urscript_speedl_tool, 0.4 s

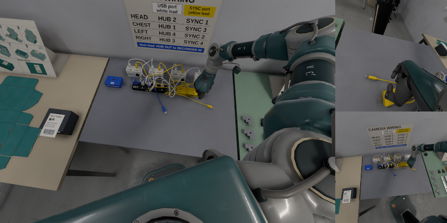R 196 666 400, 19 98 1, -66 14 -74, 8, tips 17 31 106, 18 63 108, 6 43 74, -10 40 66, -21 39 60. Base. Head -18 65. Camera 740, 0 91 41, 100 0 0

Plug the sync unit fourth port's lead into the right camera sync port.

speedl(in_tool([0.032, 0.021, 0.028, 0.18, 0.44, -0.35]), a=5)
rq_move(235)
set_thumb([0.000, 0.000, 0.000])
set_index([0.000, 0.000, 0.000])
set_middle([0.000, 0.000, 0.000])
set_ring([0.000, 0.000, 0.000])
set_little([0.000, 0.000, 0.000])
set_base([0.000, 0.000, 0.000])
set_head([0.00, 0.00])
